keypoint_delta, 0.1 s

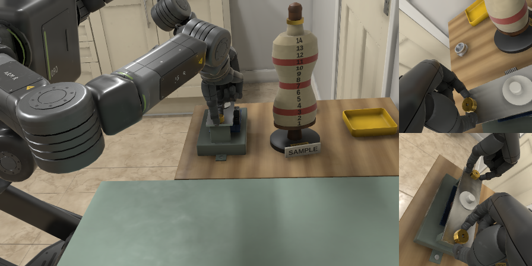R -2 422 840, 0 100 -1, 25 1 97, 13, tips 16 28 124, 15 67 126, 7 44 65, -10 41 58, -22 40 52. L 16 421 995, 0 100 1, -100 0 -10, 14, tips 13 -27 124, 15 -66 125, 7 -44 64, -10 -41 57, -22 -41 52. Base. Camera 518, -5 48 88, 99 10 0

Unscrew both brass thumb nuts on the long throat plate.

R501500500484500503514500498t500500500i500500500m500500502r500500502l500500502 L500499501498500514503500483t501500500i500500501m500500506r500500502l500501503 B500500500
